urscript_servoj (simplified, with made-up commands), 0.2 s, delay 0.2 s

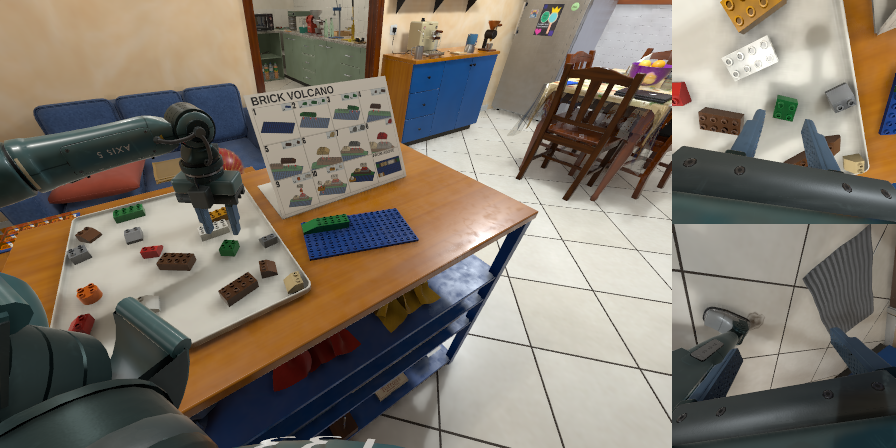R joints 28 51 -123 86 -126 31 -67, 6 -339 481, -43 0 -90, -69 -64 33, 110. L joints 114 89 -113 106 -89 92 44, 367 467 931, -1 0 -100, 45 -89 -1, 46. Torso joints 354. Base. Head 30 39. Camera 104 43 1293, 67 39 -63, 50 -86 0
right: servoj([0.4816, 0.8969, -2.1450, 1.4927, -2.2047, 0.5474, -1.1761])
right: rq_move(0)
left: servoj([1.9931, 1.5451, -1.9689, 1.8519, -1.5501, 1.6032, 0.7704])
left: rq_move(147)
set_torso([0.354])
set_base([0.000, 0.000, 0.0000])
set_head([0.5267, 0.6761])

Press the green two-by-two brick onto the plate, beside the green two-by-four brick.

left: servoj([1.9747, 1.5446, -1.9779, 1.8516, -1.5575, 1.5771, 0.7712])
set_base([0.000, 0.000, 0.0004])
